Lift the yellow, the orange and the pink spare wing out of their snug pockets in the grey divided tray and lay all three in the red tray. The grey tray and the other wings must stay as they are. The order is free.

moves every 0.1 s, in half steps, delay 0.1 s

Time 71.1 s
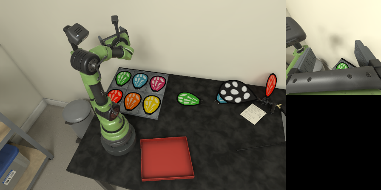C550 R453611432456512589588489545094

hold
R502512500
R504532501498502500500
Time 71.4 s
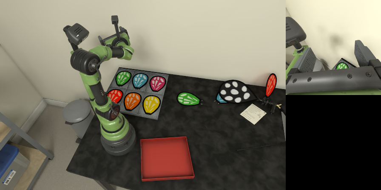C550 R453611432456512589588489545094

R514560503494506500500
R524586504487510501500
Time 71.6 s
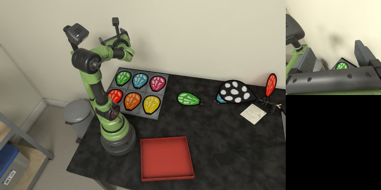C550 R454614432456513589589490545094

R537602507481516501500
R546610508475520500496
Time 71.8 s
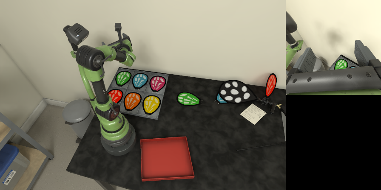C550 R456622433459516590590492542094

R553612510471524499500
R558610509469526498481
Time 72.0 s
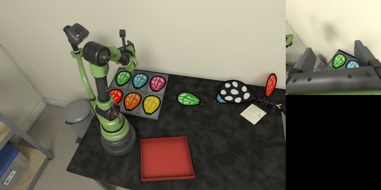C550 R460632434465523591593495537090

R560608509469526500500
R560604507469526500486
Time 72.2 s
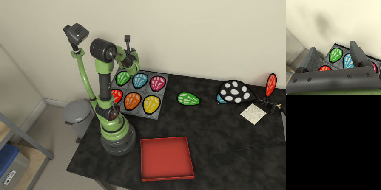C550 R466642435472531591595498530074

R563602506467526500500
R564600506467528500496
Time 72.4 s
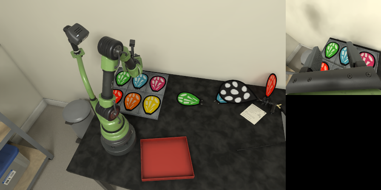C550 R471651435479539589597501522060

R566598507467528500500
R567598505467528500500
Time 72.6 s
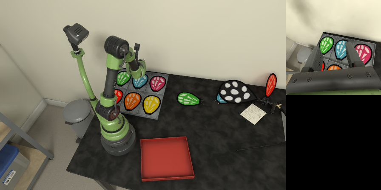C550 R477660436486548586599503514056

R567596503467528500500
R568596501467528500500
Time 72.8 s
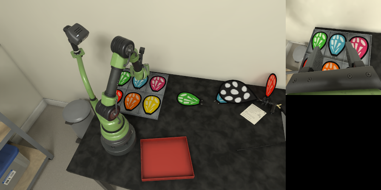C550 R483669436493557582600504506056

R568594501467528500500
R568594499467528500500
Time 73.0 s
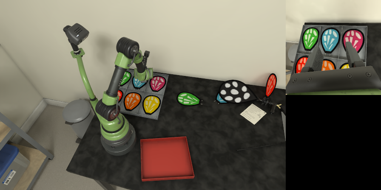C550 R489677436500565576600504497056

R566594498467528500500
R565594498469528498500
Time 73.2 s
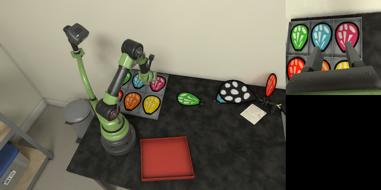C550 R495686436506572569599504488056

R556586498473524499500
R546574497480520499500
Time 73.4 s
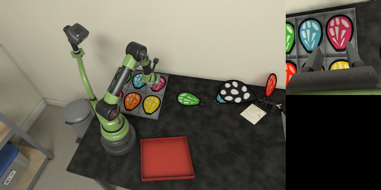C550 R500695436511578561598502480056

R530550497485512500500
R515526500
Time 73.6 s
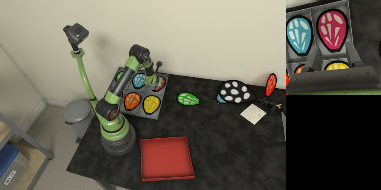C550 R504701436514582556597501474056

R506508501498502500500
hold
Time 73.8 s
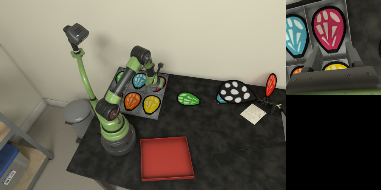C550 R505703436515583554596500473056

hold
R498502500500500500488
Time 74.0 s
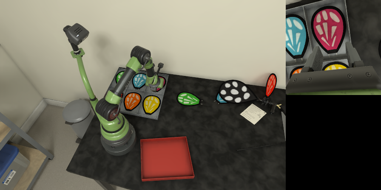C550 R505703436515583554596500473056

R493514496
R485530494500498500486
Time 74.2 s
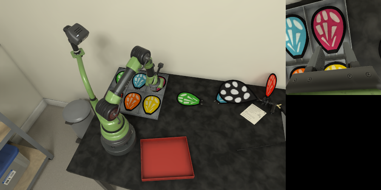C550 R505703436515583554596500473044

R483542494
R485544496
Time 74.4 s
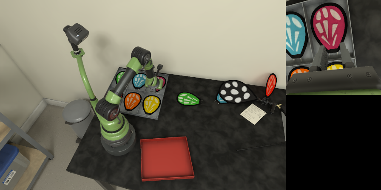C550 R504706435515583554596500473032

R492538498
R496528499
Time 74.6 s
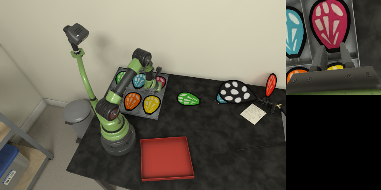C550 R502710435515583554596500474032

R500518500
R500512500
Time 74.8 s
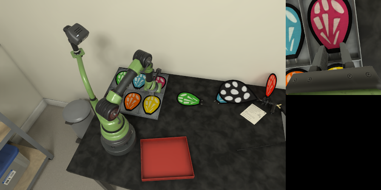C550 R502713435515583554596500474032

hold
hold
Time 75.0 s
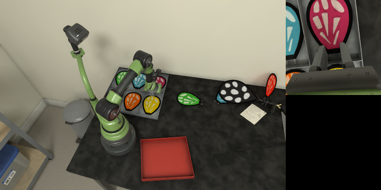C550 R502713435515583554596500474032

hold
R500502500500500500488
hold
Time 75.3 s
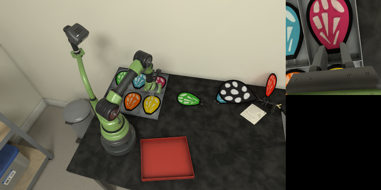C550 R502713435515583554596500474031

hold
hold
R500490500500500500493
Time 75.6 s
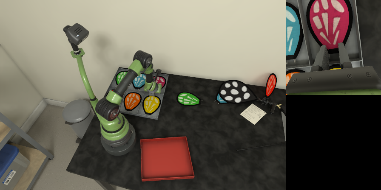C550 R502713435515583554596500474026

R500470500500500500504
R500450500
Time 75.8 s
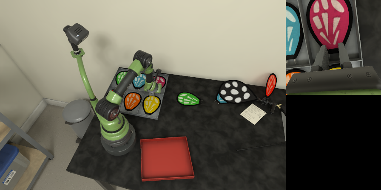C550 R502713435515583554596500474026

R500440500
R500448500
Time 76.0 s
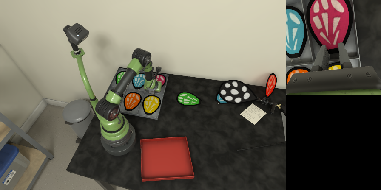C550 R502708435515583554596500474026

R500468500
hold
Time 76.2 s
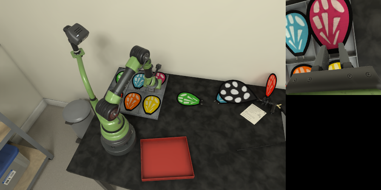C550 R502703435515583554597500474026

hold
hold
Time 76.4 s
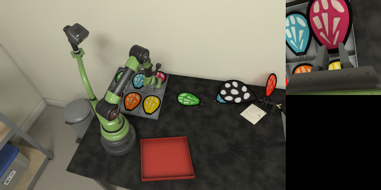C550 R502702435515583554597500474026

R507492487502490499500
R513484472507476498500
R521480452511462499500
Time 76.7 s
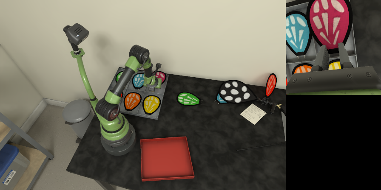C550 R502702434514583555597500475026

R522482438513450499500
R525486428515444500500
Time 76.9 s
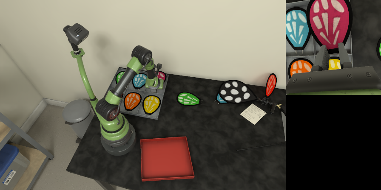C550 R504700431509581558599500485026

R524488423514440502500
R523490419512440503500
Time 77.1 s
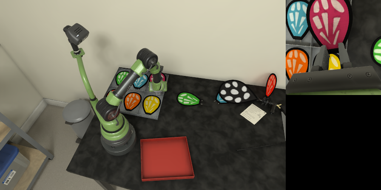C550 R506699425499578563600500502026

R524492415510438502500
R523494409508434502500
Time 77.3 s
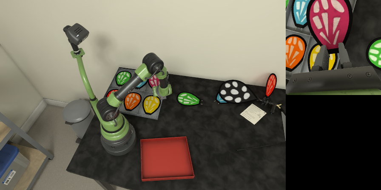C550 R509698418487575565598500520026

R523496403508430502500
R521498392503424503500
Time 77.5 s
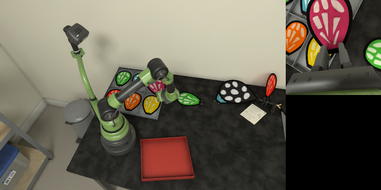C550 R511697410474573564592500538026

R521500386501420502500
R521500377500416502500
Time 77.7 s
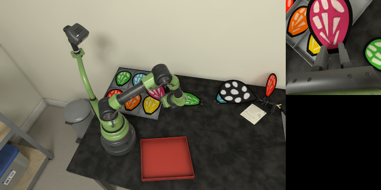C550 R513696401460571558582499558026

R520500375498414500500
R516502372497412497500
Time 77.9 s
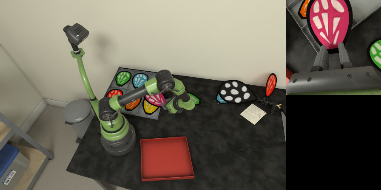C550 R515696390447571546565499576026

R514504372497410495500
R512506371496408491500
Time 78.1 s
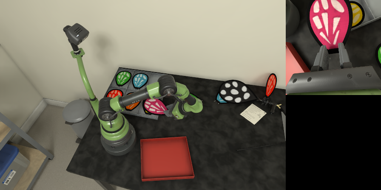C550 R516696379437571531543499590026

R512508373497408487500
R508510374500410484500
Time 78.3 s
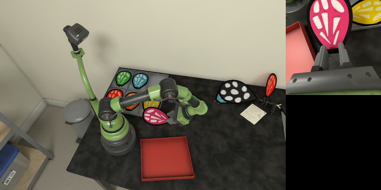C550 R517697367433573513518500598026

R507514376503410482500
R505520377507410481500
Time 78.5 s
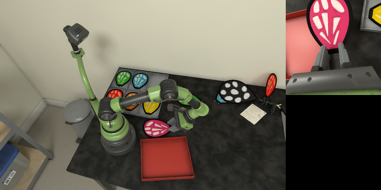C550 R518698356435576494491500600026

R505530386507414479500
R503552416508436484500
